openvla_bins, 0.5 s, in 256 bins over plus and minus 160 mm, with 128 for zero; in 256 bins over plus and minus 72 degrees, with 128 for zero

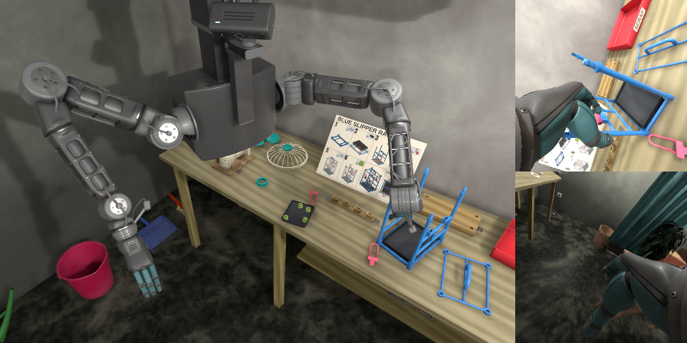R -311 295 967, 3 78 63, 54 52 -66, 96, tips 15 -12 123, 21 106 124, 4 106 125, -13 107 122. L 489 148 1158, -16 42 89, -92 27 -29, 31, tips 15 -15 125, 15 -79 125, 6 -44 74, -10 -40 66. Base. Camera 1078, -3 -78 -63

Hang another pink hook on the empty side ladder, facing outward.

128 128 128 128 128 128 255 128 128 128 128 128 128 128 128 128 128 128 128 100 163 106 103 151 137 83 128 128 128 128 128 128 128 128 128 128 128 128 128 128 128
